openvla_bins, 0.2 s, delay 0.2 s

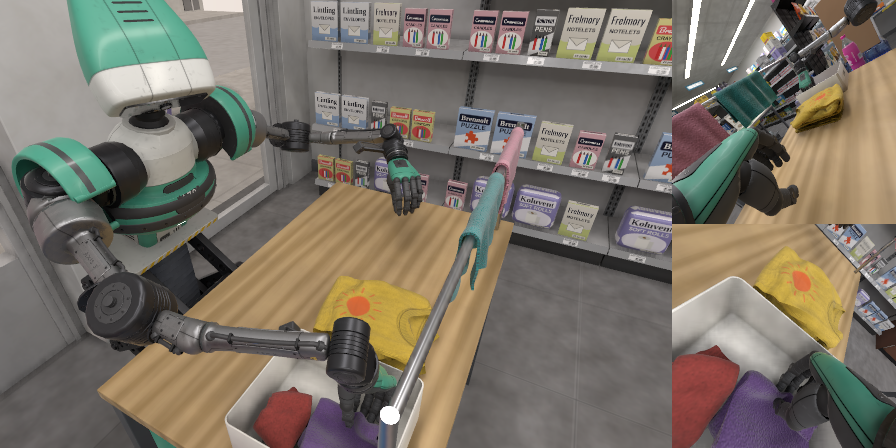R 28 317 659, -12 95 30, 46 -21 86, 8, tips 16 37 123, 21 60 125, 4 60 125, -13 56 122, -28 57 109. L 167 -40 1061, 6 99 15, -11 -14 98, 34, tips 14 -23 124, 21 -72 126, 4 -71 126, -13 -72 122, -28 -74 109. Base. Camera 666, -2 -84 -55

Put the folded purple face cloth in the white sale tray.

128 129 129 131 129 127 0 128 126 129 128 128 128 128 128 128 128 129 128 128 130 128 128 128 128 128 128 128 90 128 128 128 128 128 128 128 128 128 128 128 128 128 128 128 128 128 128
